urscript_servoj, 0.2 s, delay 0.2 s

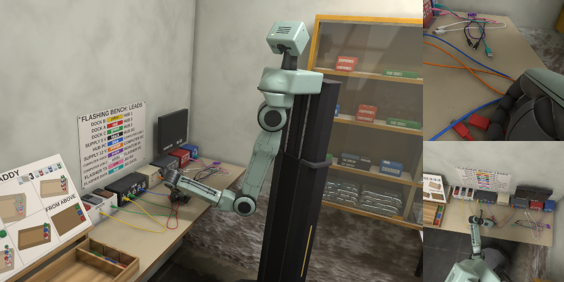R joints 37 4 104 -44 -109 126, 314 -381 -2, 13 -42 -90, -98 -20 -5, 0, tips 22 50 128, 25 68 130, 8 54 76, -14 51 67. Torso joints 604. Base. Camera 895 952 817, -47 -82 -31, -88 47 7
servoj([0.6477, 0.0688, 1.8075, -0.7688, -1.9064, 2.2029])
rq_move(255)
set_thumb([0.022, 0.050, 0.128])
set_index([0.025, 0.068, 0.130])
set_middle([0.008, 0.054, 0.076])
set_ring([-0.014, 0.051, 0.067])
set_torso([0.604])
set_base([0.000, 0.000, 0.0000])

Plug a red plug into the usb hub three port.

servoj([0.6213, 0.0440, 1.8532, -0.7754, -1.9388, 2.2066])
set_thumb([0.022, 0.051, 0.128])
set_index([0.025, 0.067, 0.130])
set_middle([0.008, 0.053, 0.079])
set_ring([-0.014, 0.050, 0.069])
set_base([0.000, 0.000, 0.0003])
